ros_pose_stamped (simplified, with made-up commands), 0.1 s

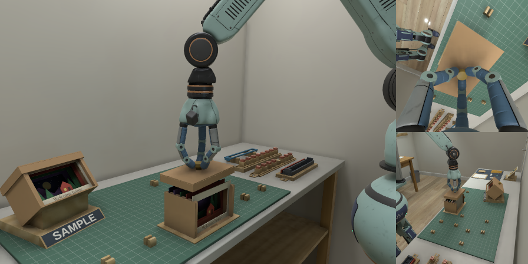R 367 251 157, 0 0 -100, 100 0 0, 16, tips 0 -16 146, 13 8 147, -14 8 146. Base. Camera -72 778 349, 63 -75 -17, -76 -65 2
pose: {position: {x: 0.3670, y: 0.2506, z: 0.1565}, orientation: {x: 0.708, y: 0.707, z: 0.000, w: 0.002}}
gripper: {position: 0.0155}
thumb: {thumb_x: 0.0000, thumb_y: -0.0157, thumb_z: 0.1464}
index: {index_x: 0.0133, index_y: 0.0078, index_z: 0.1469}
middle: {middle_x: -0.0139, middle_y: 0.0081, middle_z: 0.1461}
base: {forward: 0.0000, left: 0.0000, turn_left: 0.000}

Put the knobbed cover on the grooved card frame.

pose: {position: {x: 0.3548, y: 0.2488, z: 0.1465}, orientation: {x: 0.708, y: 0.707, z: -0.003, w: 0.000}}
gripper: {position: 0.0006}
thumb: {thumb_x: 0.0000, thumb_y: -0.0067, thumb_z: 0.1424}
index: {index_x: 0.0013, index_y: -0.0002, index_z: 0.1409}
middle: {middle_x: -0.0029, middle_y: 0.0021, middle_z: 0.1411}
base: {forward: -0.0001, left: -0.0001, turn_left: 0.000}
